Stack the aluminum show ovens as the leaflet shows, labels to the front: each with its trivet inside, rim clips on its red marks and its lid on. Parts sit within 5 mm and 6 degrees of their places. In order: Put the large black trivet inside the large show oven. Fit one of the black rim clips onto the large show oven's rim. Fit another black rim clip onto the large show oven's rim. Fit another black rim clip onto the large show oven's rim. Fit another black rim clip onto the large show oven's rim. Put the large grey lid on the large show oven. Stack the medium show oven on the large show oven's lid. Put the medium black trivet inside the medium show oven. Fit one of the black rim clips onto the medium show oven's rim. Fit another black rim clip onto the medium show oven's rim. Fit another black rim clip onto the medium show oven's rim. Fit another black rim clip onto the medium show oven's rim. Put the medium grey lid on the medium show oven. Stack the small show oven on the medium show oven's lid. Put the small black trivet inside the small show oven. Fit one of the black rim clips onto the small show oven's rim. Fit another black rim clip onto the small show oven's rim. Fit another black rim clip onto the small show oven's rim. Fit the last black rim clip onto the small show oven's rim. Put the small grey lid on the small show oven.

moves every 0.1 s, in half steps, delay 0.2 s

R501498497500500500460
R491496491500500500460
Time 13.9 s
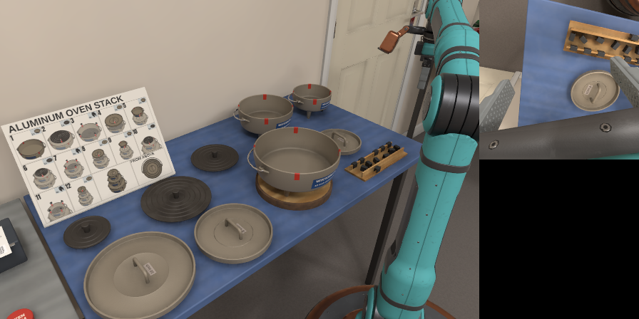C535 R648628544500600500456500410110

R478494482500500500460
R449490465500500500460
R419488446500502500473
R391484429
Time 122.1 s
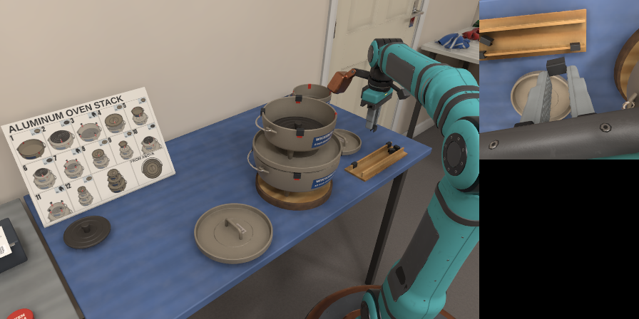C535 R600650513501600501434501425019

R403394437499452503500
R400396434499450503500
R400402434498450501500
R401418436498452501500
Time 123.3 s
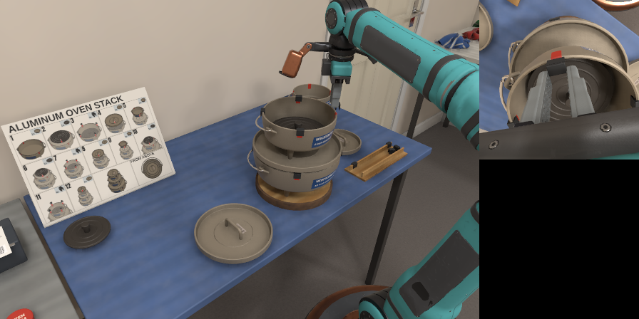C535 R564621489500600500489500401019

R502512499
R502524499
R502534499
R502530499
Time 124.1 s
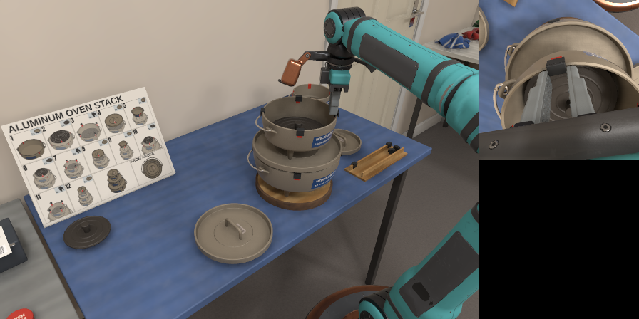C535 R564627489500600500489500401019

R502500499500502500509
hold
hold
hold
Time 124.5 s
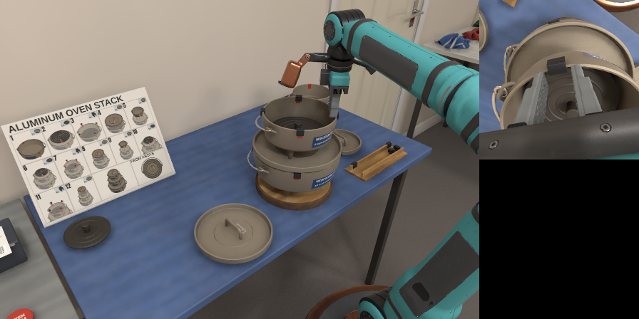C535 R564628489500600500488500401028

hold
R502482499
R496466496
R470458475500506500500
R437464451500514500500
R405478427500522500500
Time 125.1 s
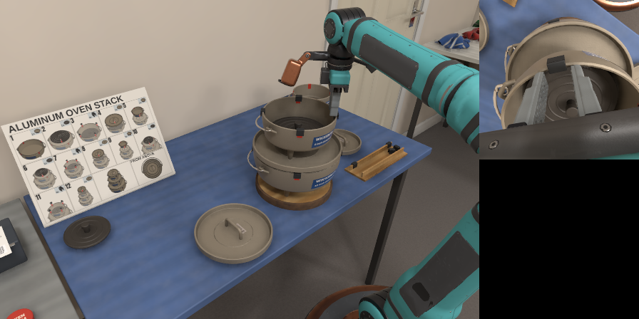C535 R563626489500600500488500401028

R387488413501526502504
R376496405501528502500
R373498403499530503500
R370502402498532501500
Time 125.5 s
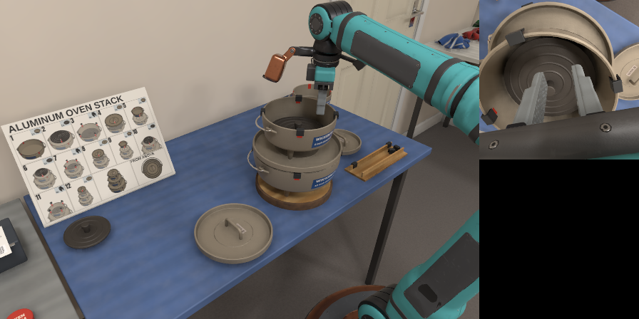C535 R550621480501600500478501402032

R371508404498532501500
R375528406499532503500
R381552410499534503500
R393580417499536503500
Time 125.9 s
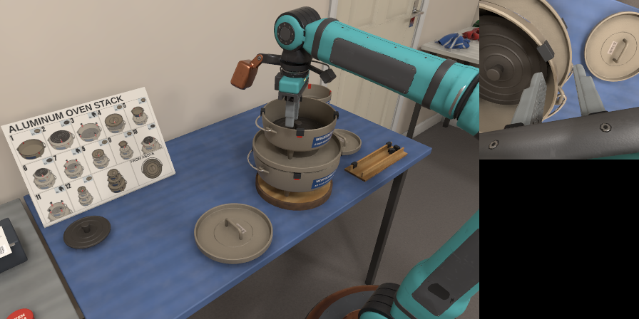C535 R529622464501600501461501408032

R403602428499536503500
R417620437499536503500
R427630445499536503500
R437638451499534503500
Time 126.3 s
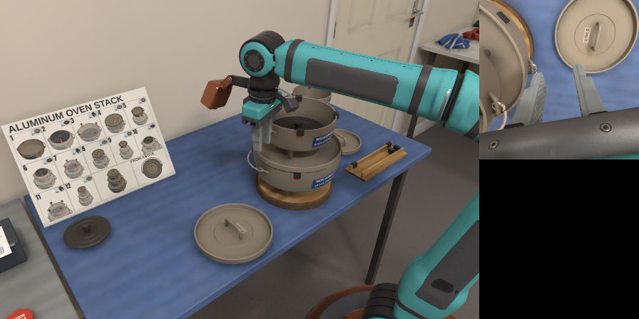C535 R510633450501600501444501417032

R443644457498532501500
R453640463498530501500
R462628468498526501500
R476602479499518503500
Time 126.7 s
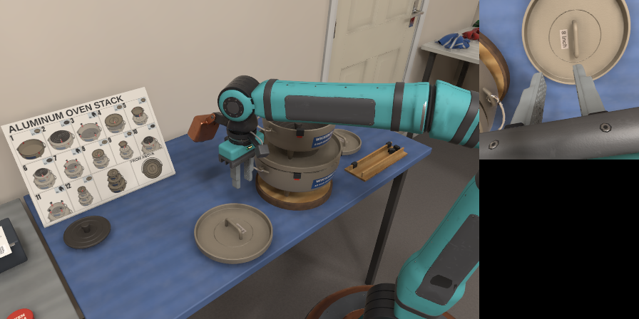C535 R499655441501600501429501430032

R487572487501512502500
R496540496
R499518498
hold
